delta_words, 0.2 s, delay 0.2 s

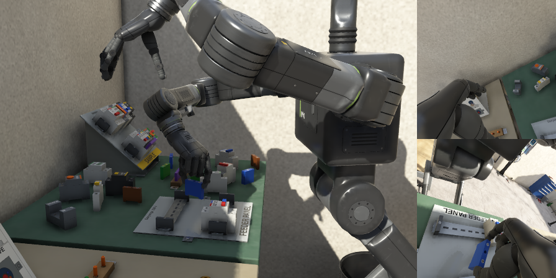R -34 359 1019, -1 100 0, 81 0 -59, 32, tips 15 15 124, 16 79 126, 6 45 63, -10 42 56, -22 42 52. L -160 70 898, 0 100 0, 100 0 5, 96, tips 15 12 123, 21 -106 124, 4 -106 125, -13 -107 122, -28 -104 102. Base. Camera 458, 0 23 97, 100 -1 0

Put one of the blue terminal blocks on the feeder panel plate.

R right 78 down 11 away 25 ccw 25 tipright 1 close 15t501515498i501485498m500500500r500500500l501499501 L right 0 tipaway 0 B500500500
